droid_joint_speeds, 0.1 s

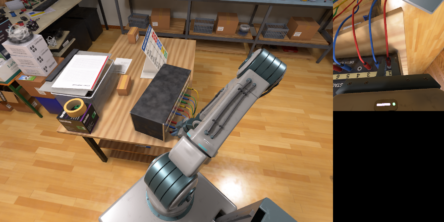R joints 92 59 22 131 -90 -16 -14, 287 -265 809, 53 23 -82, -39 92 0, 13. Torso joints 609. Base. Head -44 52. Camera -26 97 1614, 44 -43 -79, -70 -72 0

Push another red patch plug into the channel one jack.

[-0.02, 0.03, 0.02, -0.01, 0.02, -0.02, 0.00, 1.00, 0.000, 0.000, 0.000, 0.00, 0.00, 0.00]
